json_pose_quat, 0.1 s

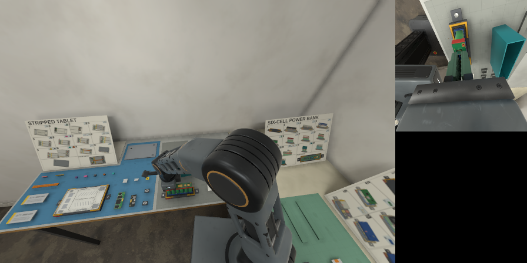R 284 314 925, 0 0 -100, 98 19 0, 6. Base. Camera 22 173 1530, 72 6 -69, 8 -100 0
{"arm": {"position": [0.284, 0.314, 0.925], "rotation": [0.001, 0.635, 0.772, -0.001], "gripper": 0.006}, "base": [0.000, 0.000, 0.000]}

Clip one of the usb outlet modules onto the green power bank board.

{"arm": {"position": [0.283, 0.313, 0.919], "rotation": [0.002, 0.635, 0.772, -0.001], "gripper": 0.000}}
